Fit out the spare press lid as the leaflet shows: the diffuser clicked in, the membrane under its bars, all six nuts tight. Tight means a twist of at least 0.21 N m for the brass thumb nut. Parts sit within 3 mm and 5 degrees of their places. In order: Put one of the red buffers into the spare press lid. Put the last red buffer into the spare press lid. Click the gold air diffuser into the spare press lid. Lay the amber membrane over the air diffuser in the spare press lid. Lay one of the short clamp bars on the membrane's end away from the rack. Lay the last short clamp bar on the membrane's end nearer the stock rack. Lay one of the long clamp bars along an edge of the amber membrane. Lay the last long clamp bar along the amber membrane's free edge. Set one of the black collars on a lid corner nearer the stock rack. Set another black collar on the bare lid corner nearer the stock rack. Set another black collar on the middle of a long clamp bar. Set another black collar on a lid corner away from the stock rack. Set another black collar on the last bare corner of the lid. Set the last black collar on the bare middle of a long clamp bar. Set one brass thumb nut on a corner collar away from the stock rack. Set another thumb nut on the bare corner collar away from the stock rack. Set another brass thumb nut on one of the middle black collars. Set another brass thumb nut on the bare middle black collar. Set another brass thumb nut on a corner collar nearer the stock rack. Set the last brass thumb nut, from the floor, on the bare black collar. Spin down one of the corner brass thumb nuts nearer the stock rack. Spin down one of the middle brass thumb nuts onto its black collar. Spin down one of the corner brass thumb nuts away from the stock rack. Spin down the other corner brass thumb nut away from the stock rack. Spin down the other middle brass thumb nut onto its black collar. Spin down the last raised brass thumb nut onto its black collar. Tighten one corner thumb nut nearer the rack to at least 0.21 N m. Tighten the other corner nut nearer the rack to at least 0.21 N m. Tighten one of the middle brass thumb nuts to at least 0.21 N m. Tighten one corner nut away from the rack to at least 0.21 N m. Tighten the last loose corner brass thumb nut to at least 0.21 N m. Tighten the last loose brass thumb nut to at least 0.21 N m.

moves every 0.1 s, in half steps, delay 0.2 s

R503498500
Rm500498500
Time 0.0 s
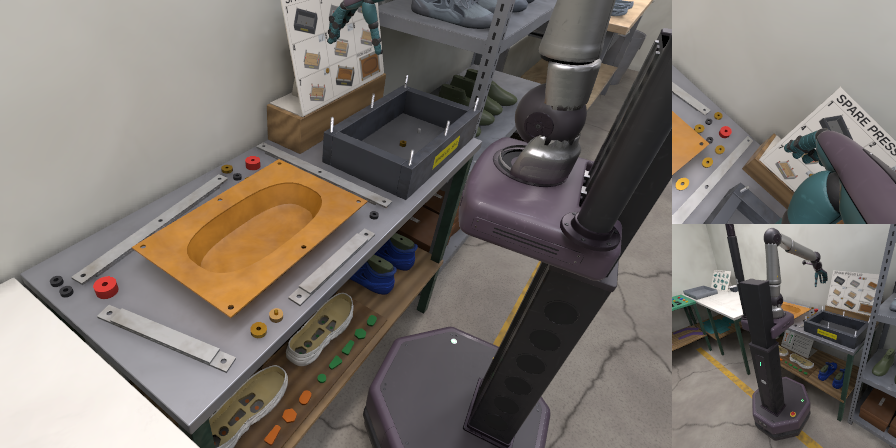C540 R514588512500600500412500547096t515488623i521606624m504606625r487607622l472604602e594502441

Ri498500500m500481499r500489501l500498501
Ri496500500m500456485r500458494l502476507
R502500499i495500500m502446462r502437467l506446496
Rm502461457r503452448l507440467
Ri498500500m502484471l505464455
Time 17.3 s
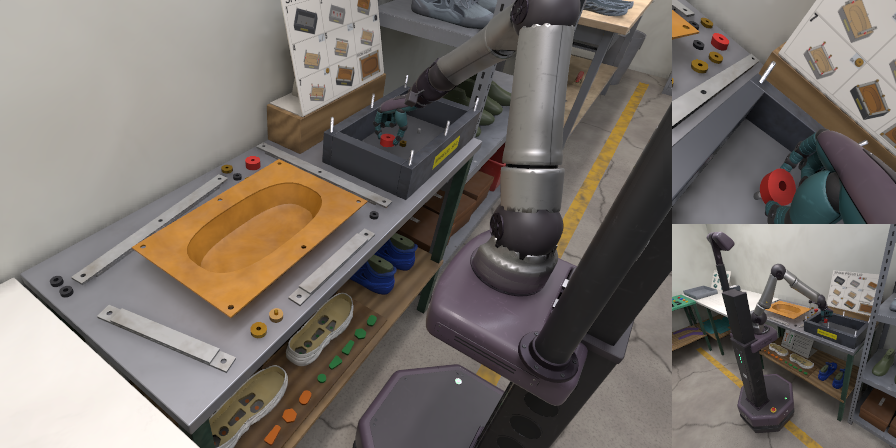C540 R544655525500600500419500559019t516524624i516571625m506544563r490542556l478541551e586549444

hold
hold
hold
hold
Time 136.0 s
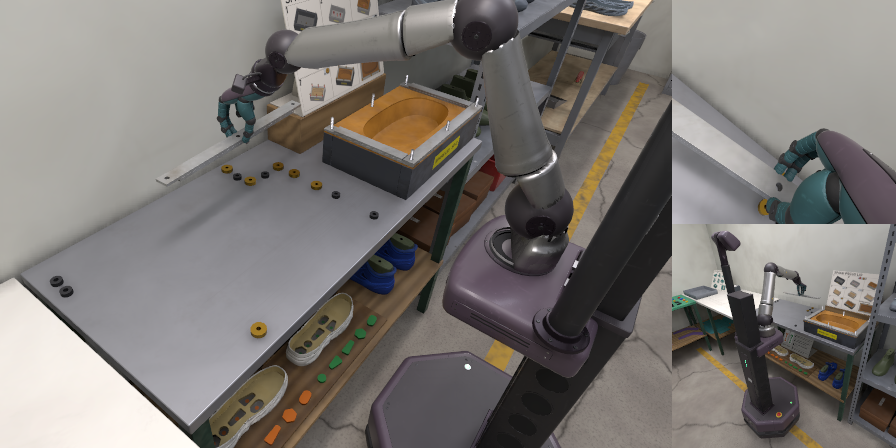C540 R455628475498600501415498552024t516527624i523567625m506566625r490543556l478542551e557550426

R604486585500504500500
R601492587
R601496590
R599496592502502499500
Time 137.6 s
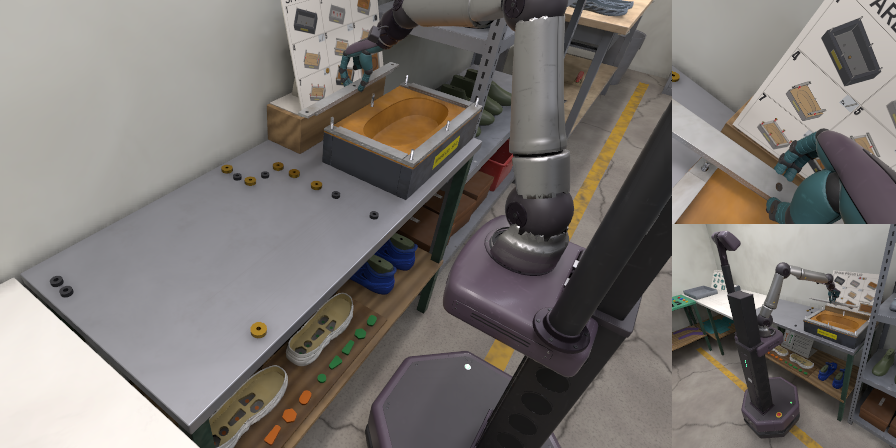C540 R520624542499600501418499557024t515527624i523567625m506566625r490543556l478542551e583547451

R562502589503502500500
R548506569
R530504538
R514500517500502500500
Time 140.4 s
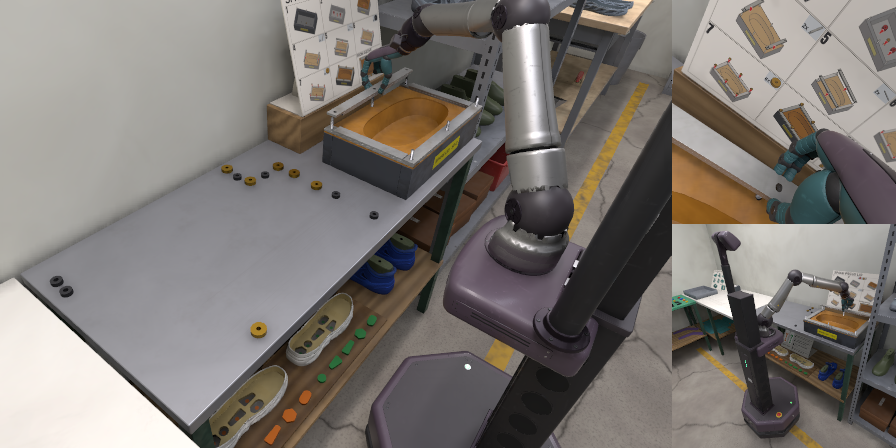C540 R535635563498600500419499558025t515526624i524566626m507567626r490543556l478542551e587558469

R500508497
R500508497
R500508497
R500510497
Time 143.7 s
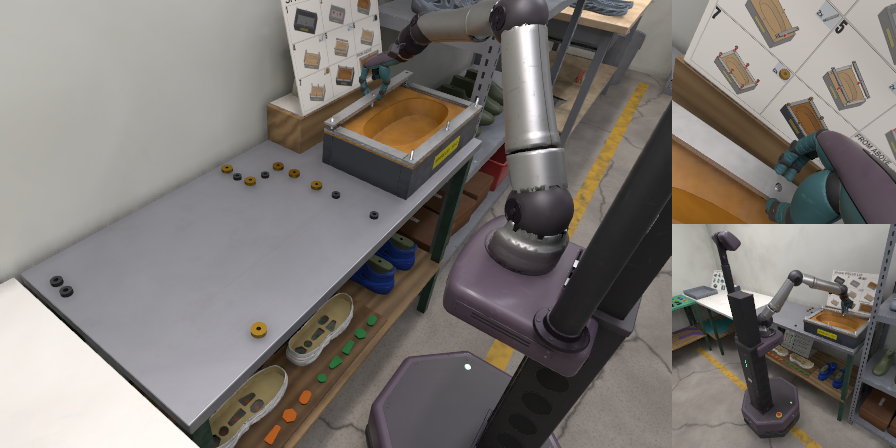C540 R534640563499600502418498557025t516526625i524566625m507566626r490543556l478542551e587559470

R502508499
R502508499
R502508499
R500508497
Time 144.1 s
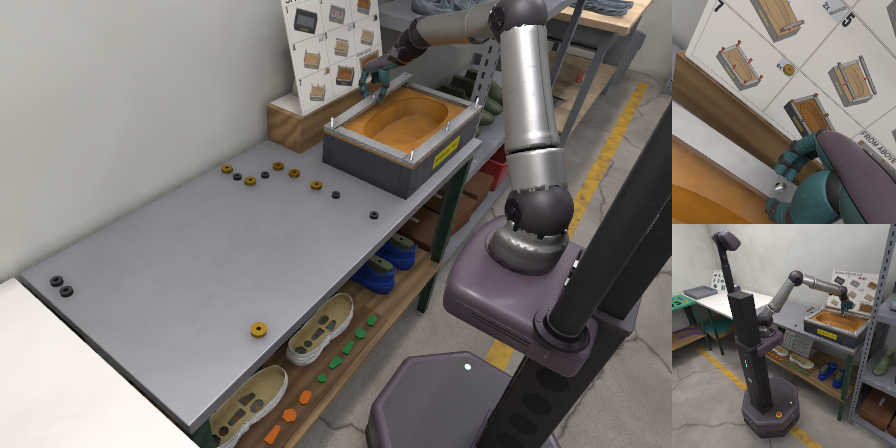C540 R534642563499600502418498557025t516526625i524566625m507566626r490543556l478542551e587560471

R500508497
R500508497
hold
hold
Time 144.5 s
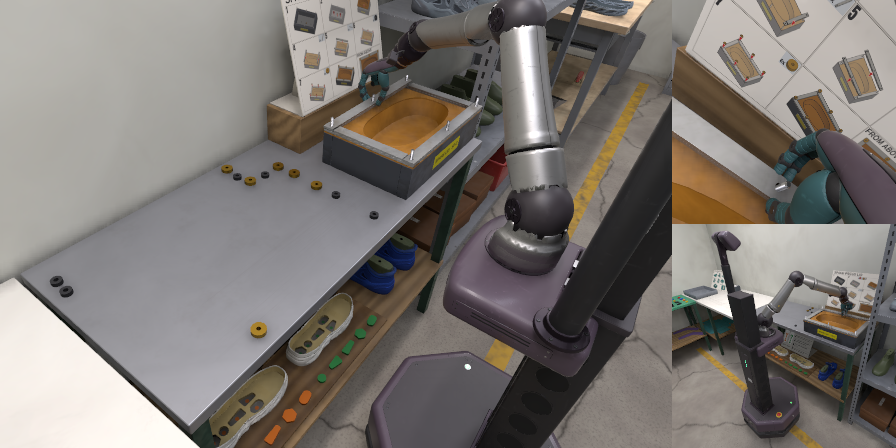C540 R534644563499600502418498557025t516526625i524566625m507566626r490543556l478542551e587560472

R500498497
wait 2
Rt500514496i499493498m499493497
Rt500505499i500498499m500498499
Rt500499500i500501500m500501500
R502492499t500497500i500503500m500503500
R502478499t500495500i500505500m500505500
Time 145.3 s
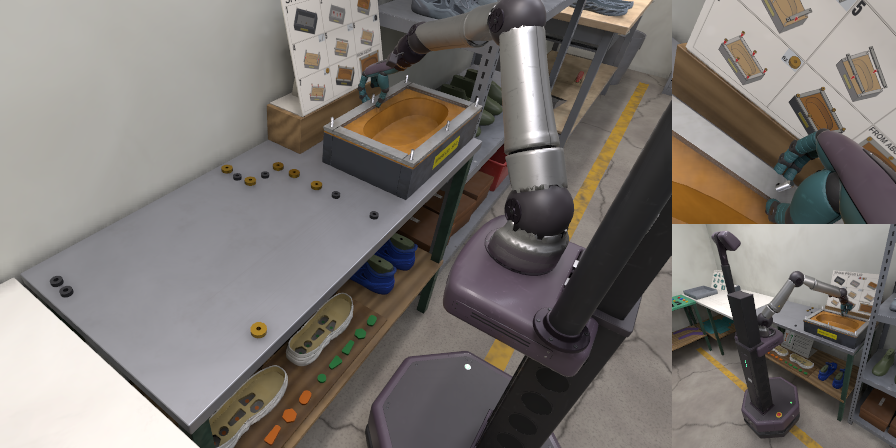C540 R534645563499600502418498557026t516525625i524567625m507567626r490543556l478542551e587560472

R502464499t500495500i500506500m500507500r500500503l500499504
R500448497t500497500i500504500m500504500r500499504l500499503
R502444496i500501500r500498507l501498505
R503456497r500499504l500500503
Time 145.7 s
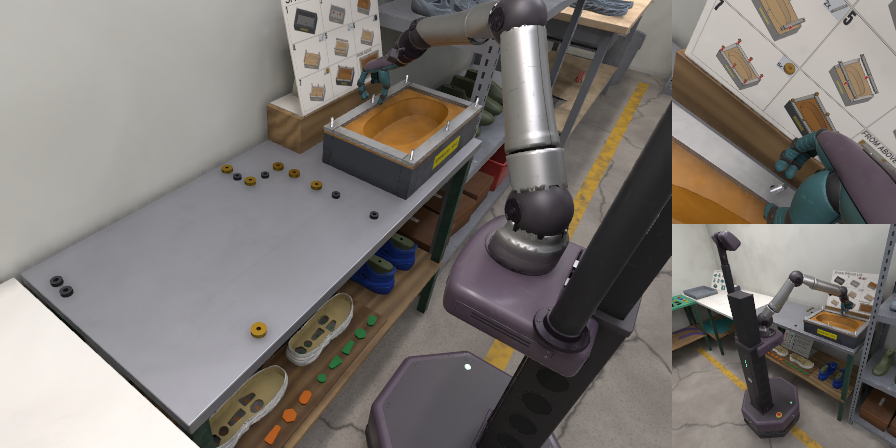C540 R534642563499600502418498557038t515520625i524573625m507573626r490542558l478541553e587560471

Rm500500499r500500503l500501503
Rt500501500r500500502l500500502
hold
R500498497r500500502
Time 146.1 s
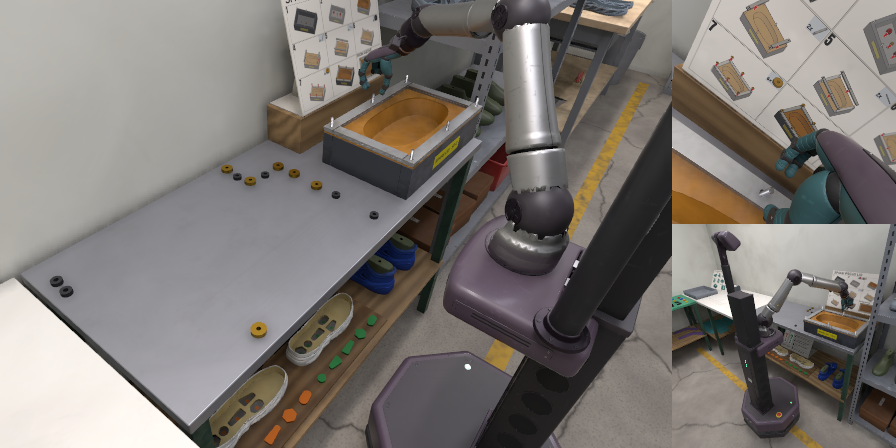C540 R534635563499600502418498557039t515520625i524573625m507573625r490541563l478541557e587558469

Rl500500501
Rt499496500i499505501m499496498
Rt499487501i497516502m499481487
Rt499476501i494522501m499473471l501499501
Rt500473498i494525497m500479461r500499501
Rt501481497i495516496m501490469
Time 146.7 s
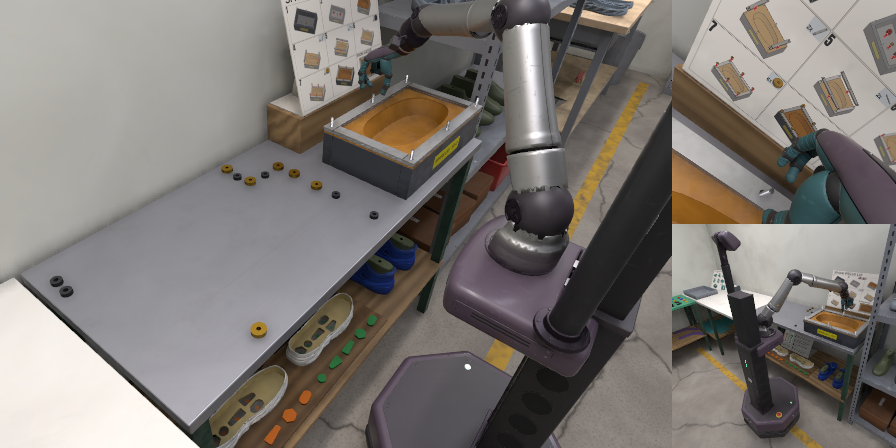C540 R534635563499600502418498557046t515512626i522585627m506559616r490541565l478540559e587558469

Rm501497482
Rm500499491
hold
Rm500500498
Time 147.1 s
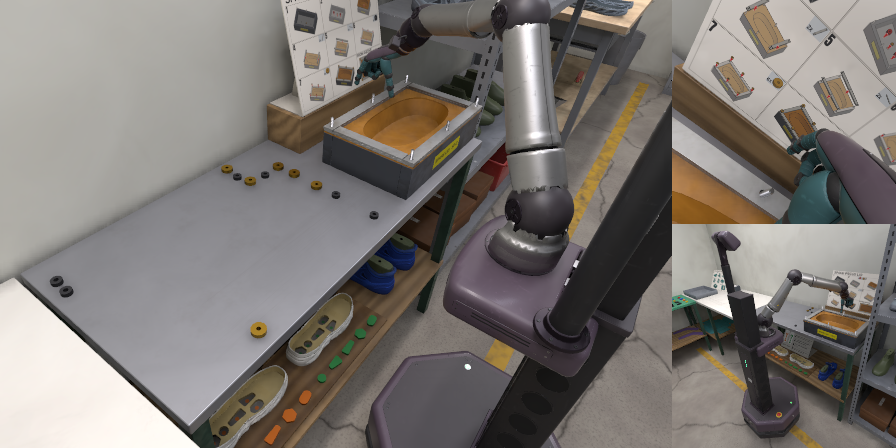C540 R534635563499600502418498557071t515488623i516605624m506543577r490540566l479539560e587558469

hold
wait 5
R479498476500508500500t499515502i499484501
R458496451500516500500t499516501i499481497
R434496422500524500500t500513498i500484492
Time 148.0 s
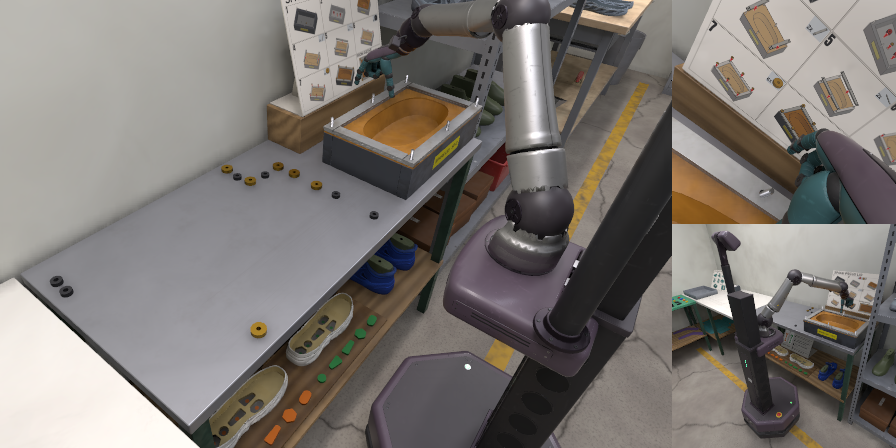C540 R534635563499600502418498557070t515488623i516604624m506543574r490540566l479539560e587558469

R422496406500530500500t500508493i501487484
R413498395500532500500t501510486i501489487
R412498394500534500500t501510485i501490493
R412498394499534498500t501511489i500498498
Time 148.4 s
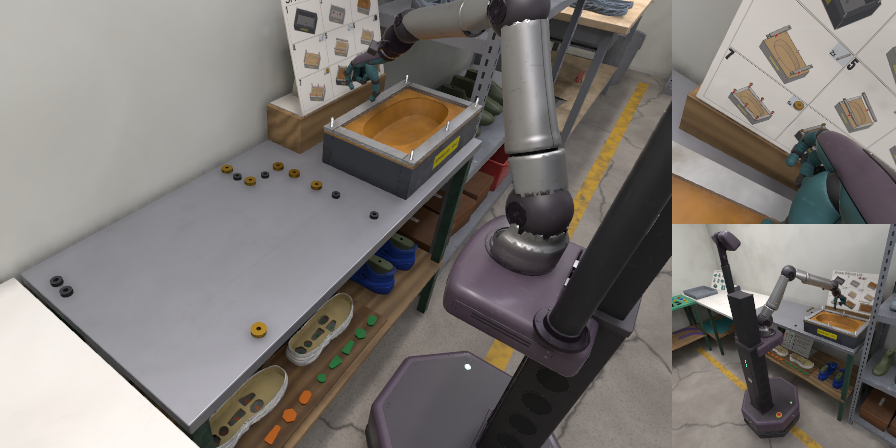C540 R522635550500600502428498569038t515508620i516579611m506543574r490540566l479539560e581552459

R410498395499534498500t500506497i500499500
R409498396500534500500t500502500i501496499m500500499r500500499l500500499
R407496398500536500500t500502499i500497500m501500500l500500501
R404498400500536500500t501504498i500498500m500500501l500500501
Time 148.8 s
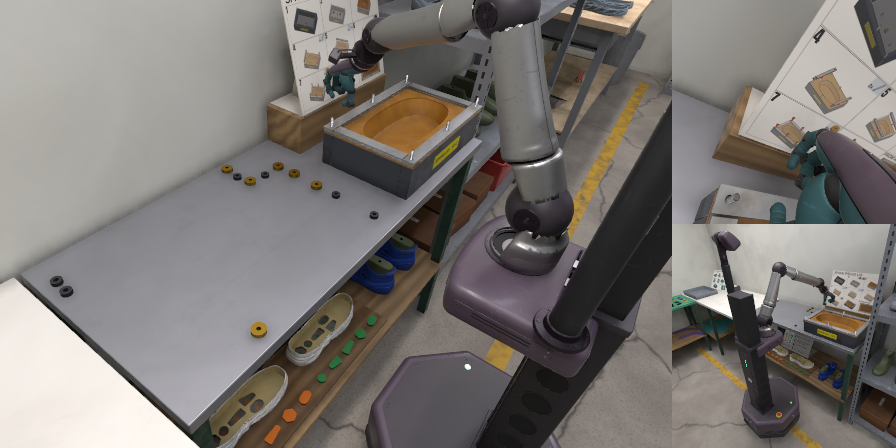C540 R506635531501600501443499582024t516519608i516574608m506543574r490540566l479539560e570548443

R397498407500536500500t500501499i500499500m500500501l500500501
R389498419498534501500t500503499i501495499m500500498r500500498l500500498
R382500430498534501500t500501500i500499500m500500499r499500500l500500499
R380514442498536501500t500504499i500497499m500500498r500500499l500500499e399574455
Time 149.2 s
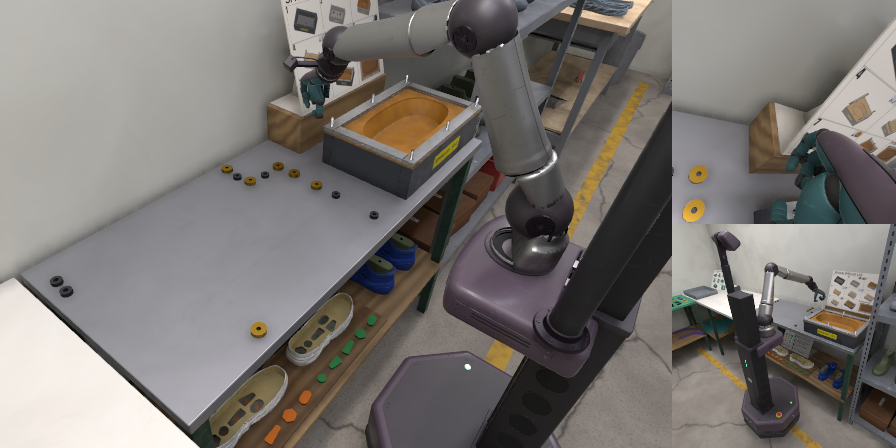C540 R489635514501600501463499593020t516522606i517570607m506543575r490540566l479539560e557550427

R381532449500536500500t500500501i499503501m500500501r500500501l500500501
R389558456500536500500r500500501
R398576461500534500500
R406588464498534501500i500501500
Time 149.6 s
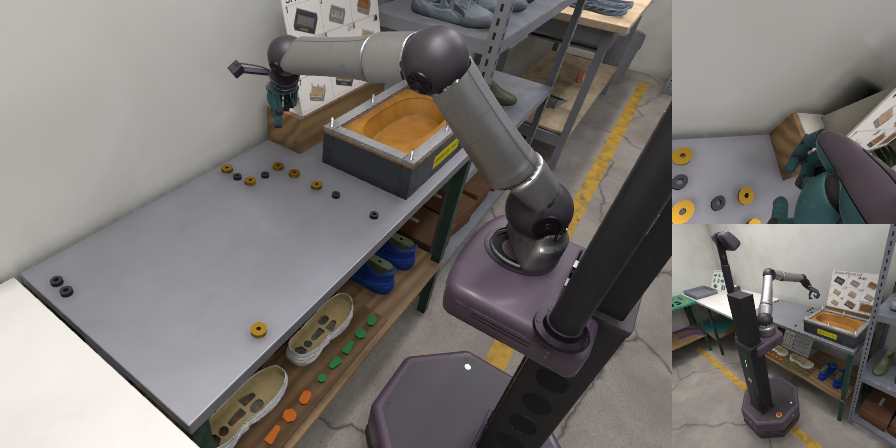C540 R467638504500600500484500599017t516524606i517569607m506543573r490540565l478539559e540562418

R412588465498532501500
R431584472498526501500
R455574481500518503500
R479548491
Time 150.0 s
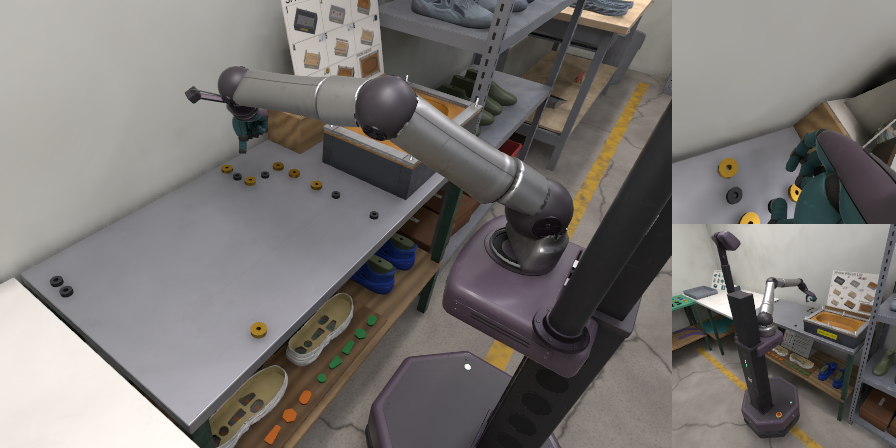C540 R450653497501600500504500600019t516523607i517571608m506543574r490540566l478539560e524582418

R492522497
R499504498500500500500
hold
hold
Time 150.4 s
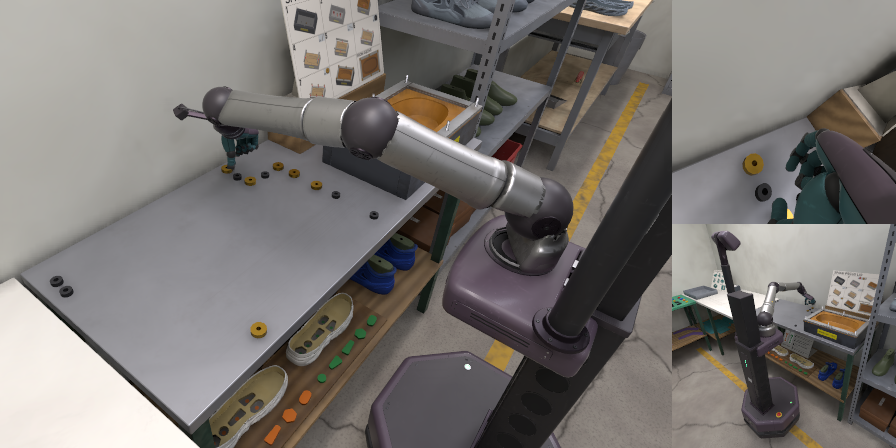C540 R445661496500600500510500599019t516523607i517571608m506543574r490540566l478539560e519592420

R505516503
R507536505
R507554505
R507558505t501505500i501495500
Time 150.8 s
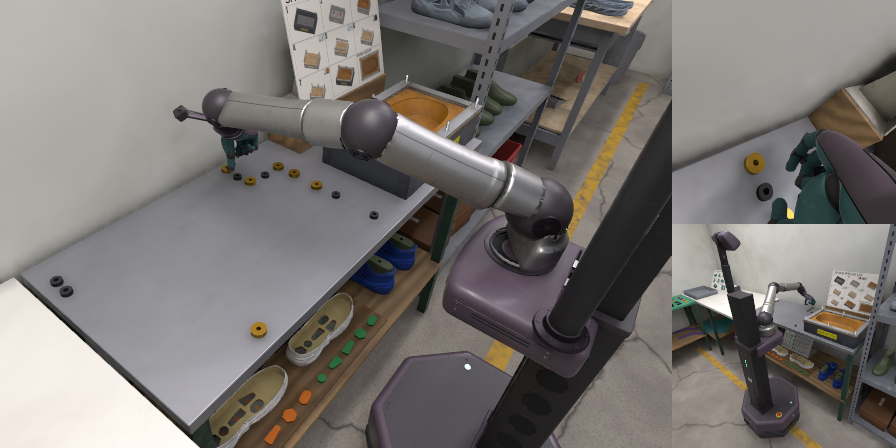C540 R446663496500600500510500599019t516523607i517571608m506543574r490540566l478539560e519593420

R505552503
R504540502i501495500
R504524499i500495500
Rt500501499i500495500
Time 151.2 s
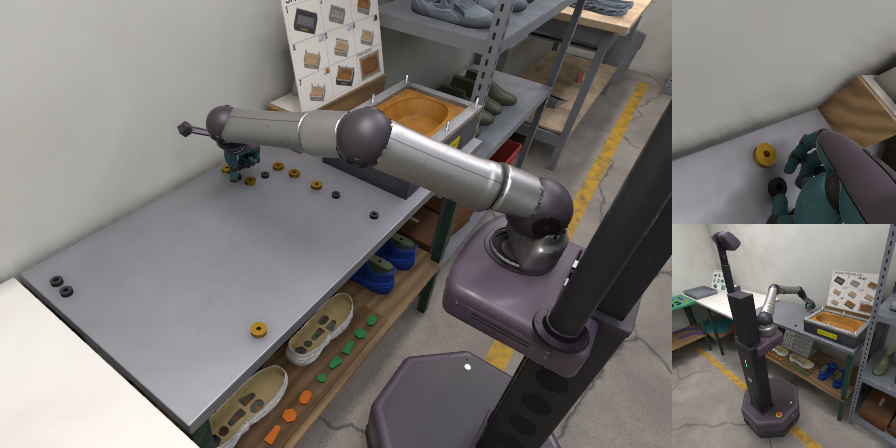C540 R446673497500600500510500600012t517527607i518566608m506543574r490540566l478539560e518597421

Rt500502499i500495500
Rt500499500i500499500
Rt500501499i500498499m500500499r500500499l501500499
Rt500503498i500497498m500500497r500500497l501500497
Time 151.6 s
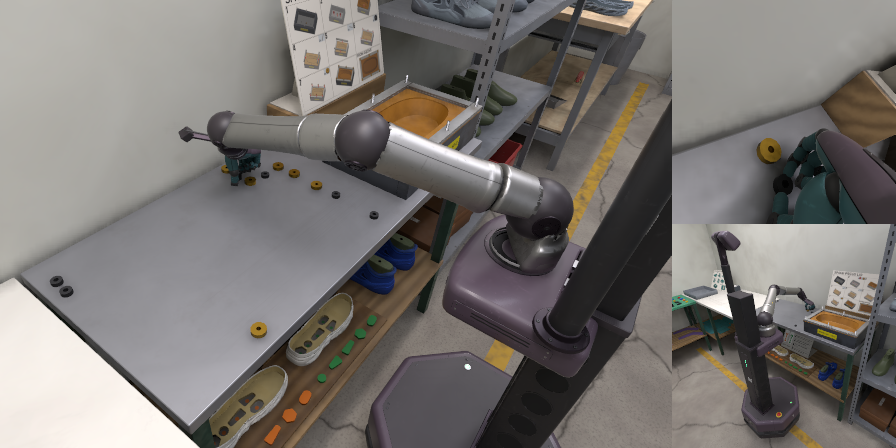C540 R446675496500600500510500599009t517529606i518562608m506543574r490540566l478539560e517598420

hold
Rt501503499i501496498m500500497r500500497l501500497
Ri501496499m500500497r500500497
R503498503m500500497l500500498
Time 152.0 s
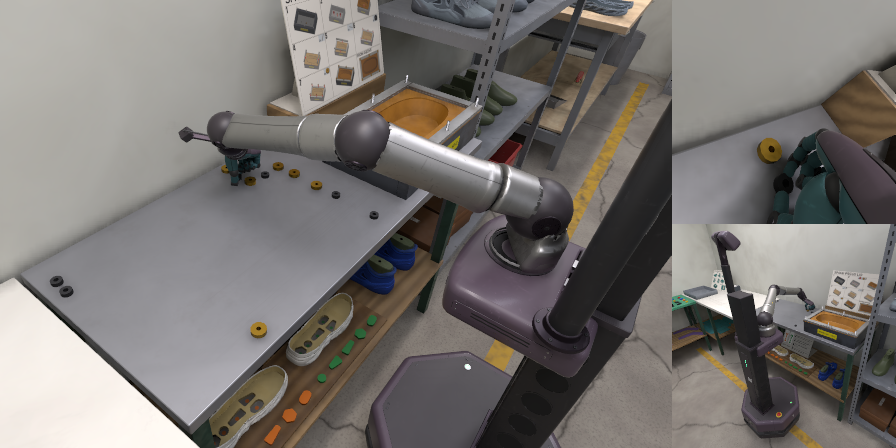C540 R446675496500600500510500599008t517530606i518562607m506543571r490540563l479539557e517598420

Rm500500497r500501497l500500498
hold
R504498502t499502499m500500497l500501498
hold
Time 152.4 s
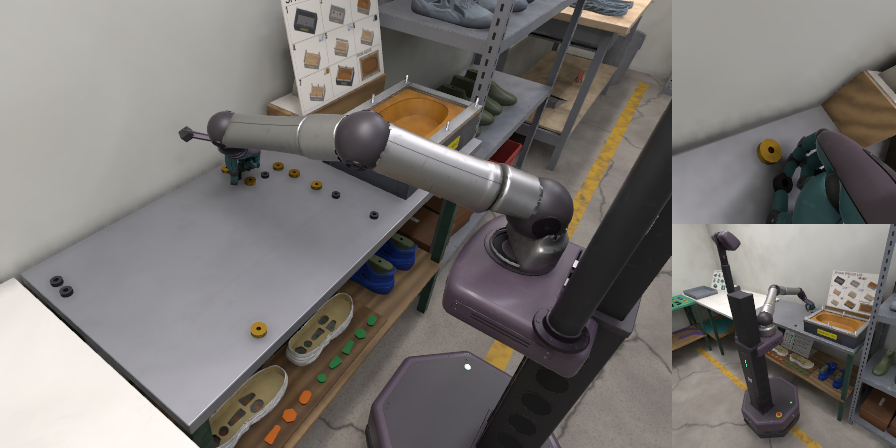C540 R446675497500600500510500600007t518530606i518562608m507544567r490540559l479539554e517598421

Rm500501498r500501499
hold
R506484500r499501499l500501499
R511456504
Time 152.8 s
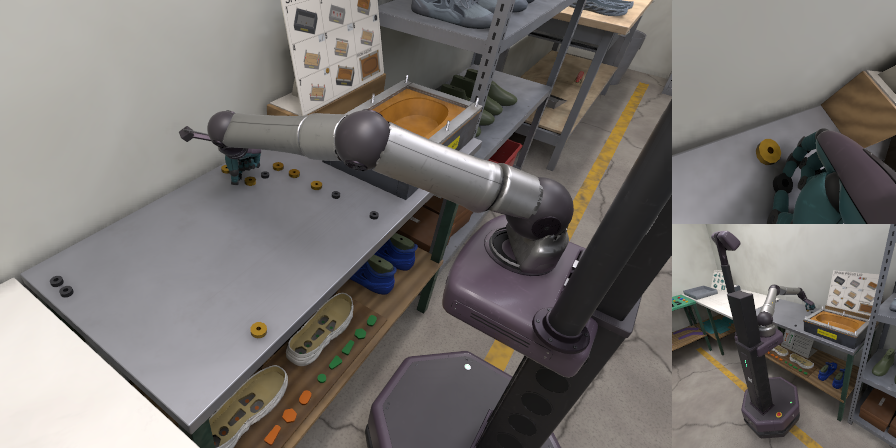C540 R447675497500600500510500600007t518531607i518562608m507544565r490541558l479540553e517598421

R532432512
R560422525
R588424535
R604430542
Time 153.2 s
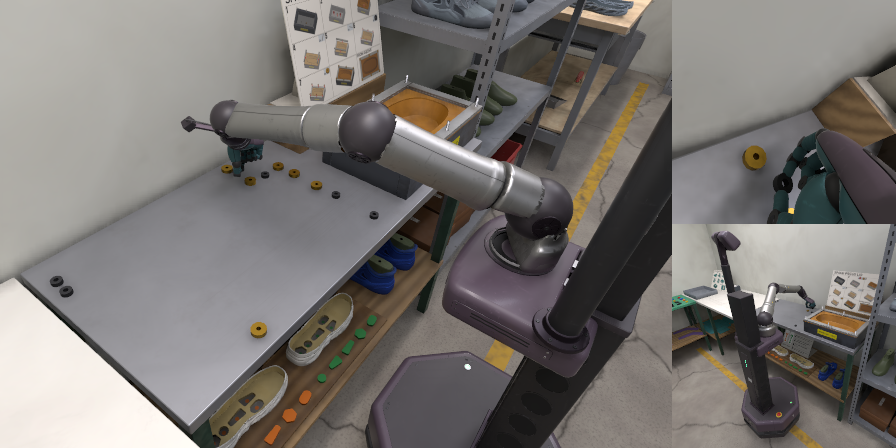C540 R449668498500600500510500600007t518531607i518562608m506544564r490542557l478541552e519594420

R610432543
R611434544
R610434543500498500500
R611434544
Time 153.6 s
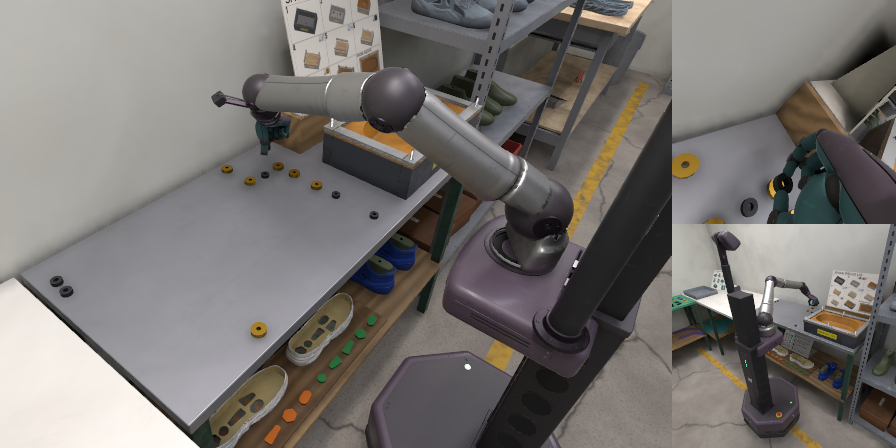C540 R467655505500600500510500600007t518531607i518562608m506544564r490542557l478541552e526578418

R611434544
R610436546
R606442554499498498500
R601454569500496497500
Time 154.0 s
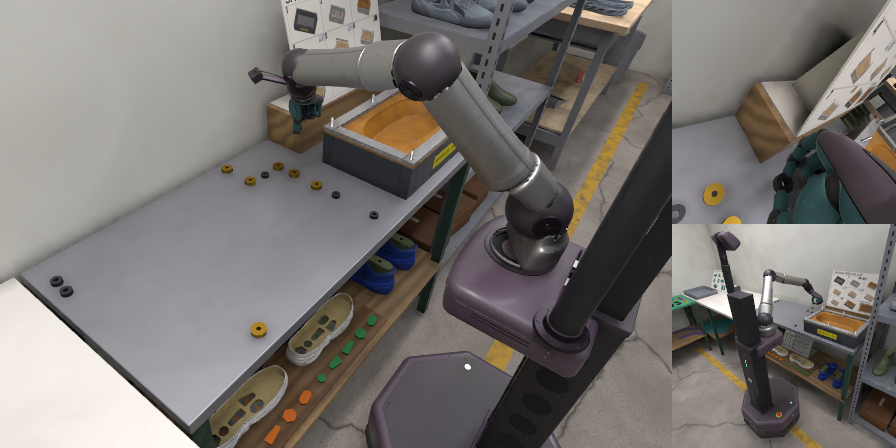C540 R486644513499600500509500600007t518531607i518562608m506544564r490542557l478541552e537565418

R595470587502494499500
R587484599500494500500
R582488606500492500500
R581490607500490500500
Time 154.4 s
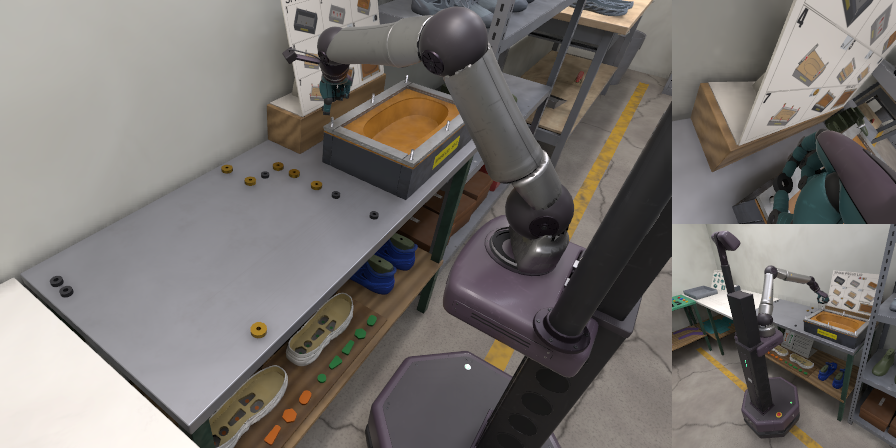C540 R504636526500600500506500600007t518531607i518562608m506544564r490542557l478541552e546557424

R582490606501488502500
R584490605501488502500
R584492605501490502500
R584492605500490500500
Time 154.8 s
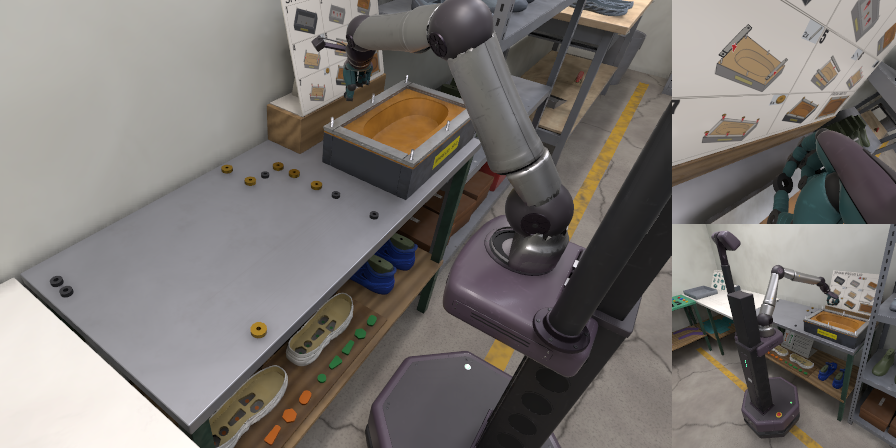C540 R518635545500600500500500600007t518531607i518562608m506544564r490542557l478541552e552556437

R584492605500490500500
R584492605501490502500
R584492605501490502500
R585494603501492502500
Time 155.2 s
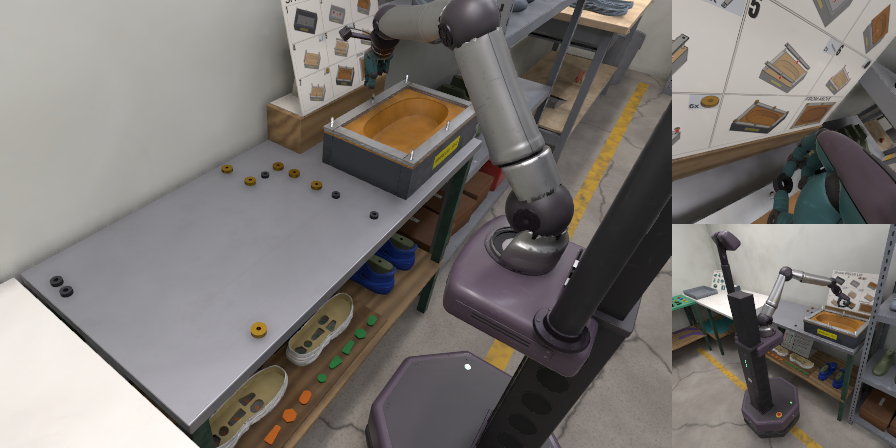C540 R532634563501600499494501600007t518531607i518562608m506544564r490542557l478541552e559558452

R585494603501492502500
R586494600501494502500
R586494600501494502500
R584494599500494500500
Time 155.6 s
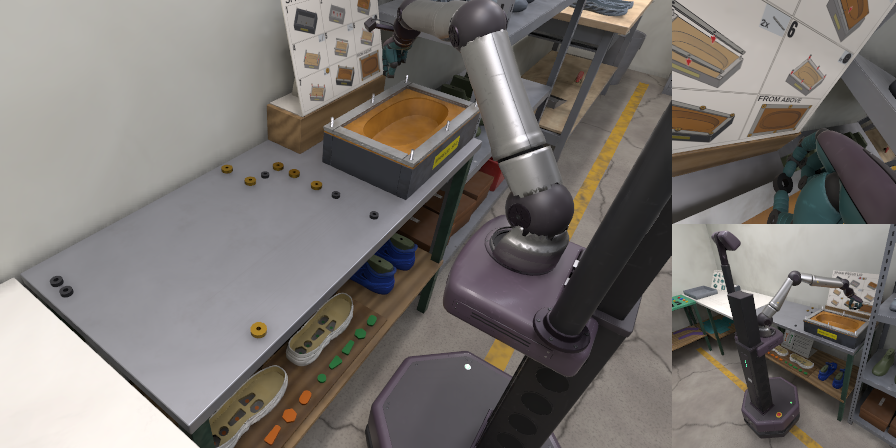C540 R547633582500600499488501599007t518531607i518562608m506544564r490542557l478541552e568563468

R577498590
R565504573503496500500
R544506549
R524502525
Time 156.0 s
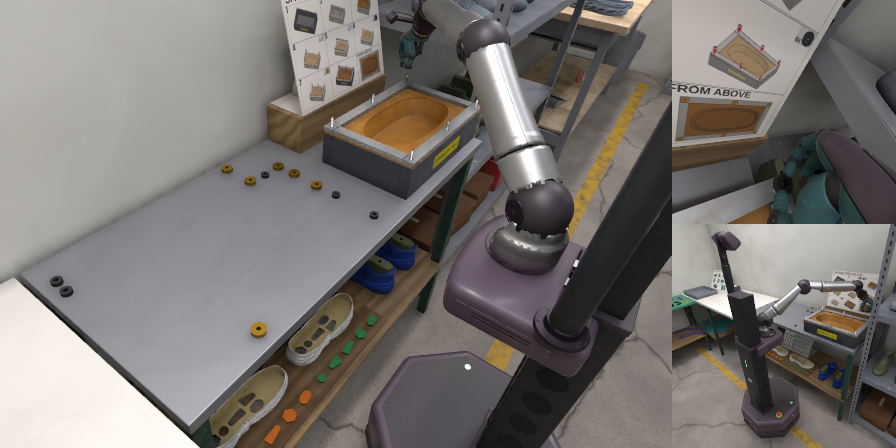C540 R561632599501600499485501599007t518531607i518562608m506544564r490542557l478541552e578576483

hold
R502498499
hold
hold
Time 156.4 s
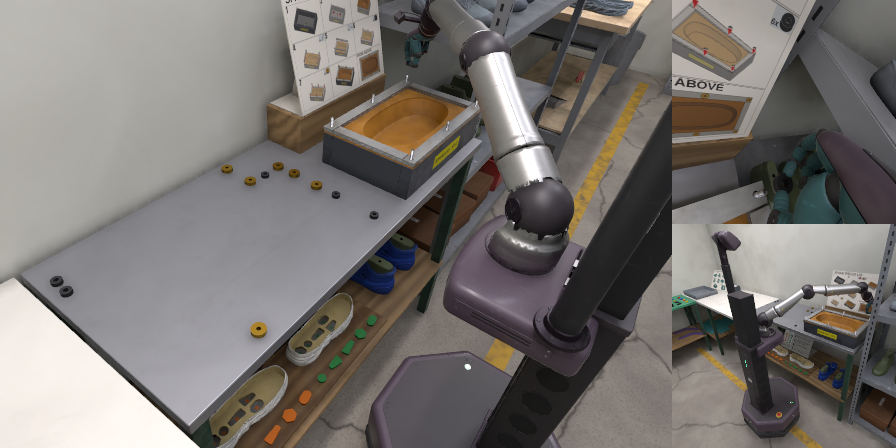C540 R565633604500600500484500599007t518531607i518562608m506544564r490542557l478541552e582583489

Rt501501499i501495497r500501500
hold
R498496494
hold
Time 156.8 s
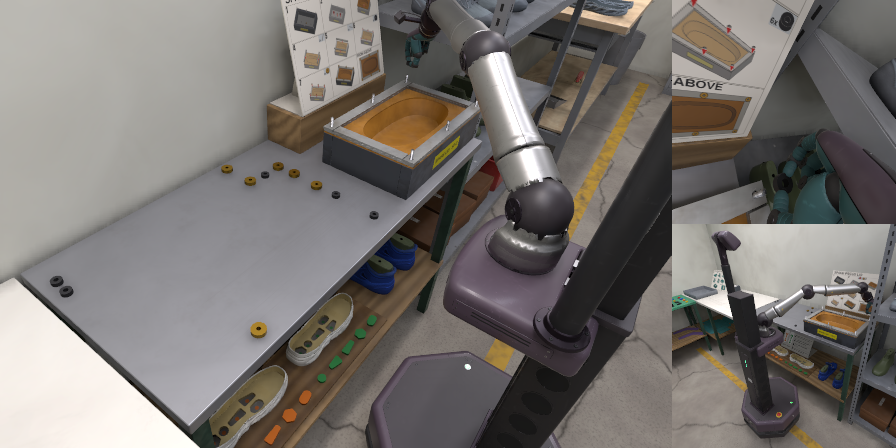C540 R566633605500600500484500599007t518531607i518562608m506544564r490542557l478541552e582583489

hold
hold
hold
R498514494
R498528491
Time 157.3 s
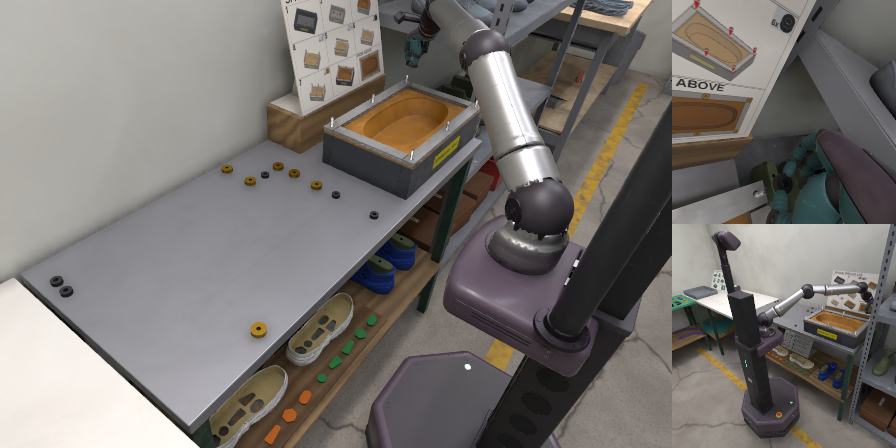C540 R565633604500600500484500599008t519530607i519561607m506544564r490542557l478541552e582582489

R498536491
R499532493
R500522497
R500510497
